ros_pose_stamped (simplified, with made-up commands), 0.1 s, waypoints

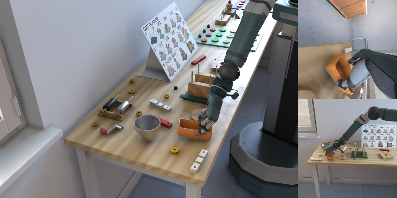R 811 -7 49, 37 -46 -80, 78 63 0, 36, tips 16 11 124, 15 80 125, 6 45 63. Base. Camera 1649 599 849, -58 -60 -54, -70 71 -5
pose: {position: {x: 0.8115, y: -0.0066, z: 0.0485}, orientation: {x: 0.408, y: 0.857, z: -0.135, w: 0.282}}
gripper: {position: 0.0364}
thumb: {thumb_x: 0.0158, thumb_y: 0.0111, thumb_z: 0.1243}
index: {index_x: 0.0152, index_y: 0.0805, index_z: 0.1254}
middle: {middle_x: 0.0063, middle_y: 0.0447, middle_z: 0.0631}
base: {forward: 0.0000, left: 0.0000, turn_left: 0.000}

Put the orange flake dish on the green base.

pose: {position: {x: 0.7993, y: -0.0096, z: 0.0669}, orientation: {x: 0.411, y: 0.857, z: -0.133, w: 0.280}}
gripper: {position: 0.0217}
thumb: {thumb_x: 0.0160, thumb_y: 0.0275, thumb_z: 0.1223}
index: {index_x: 0.0170, index_y: 0.0637, index_z: 0.1232}
middle: {middle_x: 0.0063, middle_y: 0.0448, middle_z: 0.0630}
